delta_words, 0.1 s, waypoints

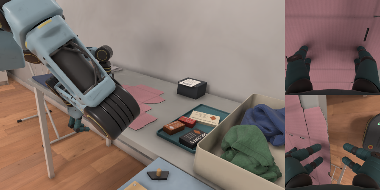R -182 411 694, 33 87 37, -58 50 -65, 46, tips 19 -31 115, 19 31 115, -19 31 115, -19 -31 115. L -158 390 881, 1 100 1, -75 0 66, 112, tips 18 69 130, 19 -68 130, -19 -67 130, -19 68 130. Base. Camera 404, 2 38 93, 100 -5 0

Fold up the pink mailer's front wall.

R right 0 tipnear 1 close 1t500499500i500500501m500500501r500500501 L left 5 down 10 near 7 tipaway 0 close 7t501494502i500503501m500502501r500494502 B500500500
